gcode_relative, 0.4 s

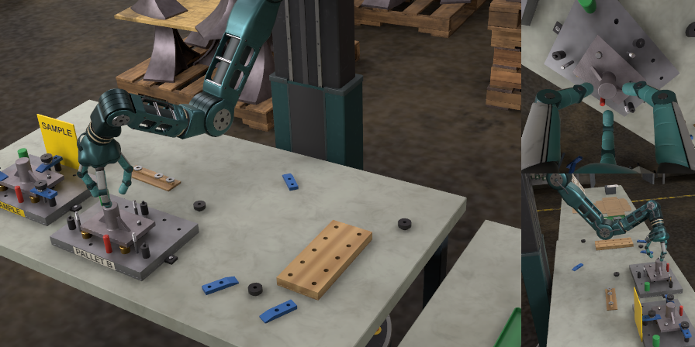R 526 -172 142, 0 0 -100, -18 98 0, 51, tips 0 -34 152, 29 17 152, -29 17 152. Base. Camera 1520 1020 1080, -68 -51 -52, -56 82 -8

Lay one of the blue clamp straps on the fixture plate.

G91 G1 X1.3 Y-0.7 Z0.1 A0.0 B0.0 C0.0 S51.4
